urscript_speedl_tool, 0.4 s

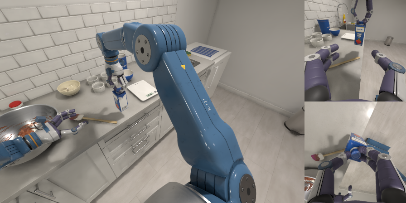R -174 402 533, 2 100 -3, 93 -3 -35, 17, tips 0 -18 145, 12 15 146, -12 17 147. L -329 444 366, 58 17 80, 81 0 -59, 80, tips 0 49 145, 12 -48 146, -12 -48 146. Camera 614, 1 68 74, 100 -1 0

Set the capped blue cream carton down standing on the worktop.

speedl(in_tool([0.147, 0.061, 0.085, -0.05, -0.06, -0.04]), a=5) # right
rq_move(251) # right
set_thumb([0.000, 0.000, 0.000]) # right
set_index([0.000, -0.001, 0.002]) # right
set_middle([0.000, 0.000, 0.002]) # right
speedl(in_tool([-0.001, -0.002, -0.005, 0.00, 0.00, 0.00]), a=5) # left
rq_move(92) # left
set_thumb([0.000, 0.000, 0.000]) # left
set_index([0.000, 0.000, 0.000]) # left
set_middle([0.000, 0.000, 0.000]) # left
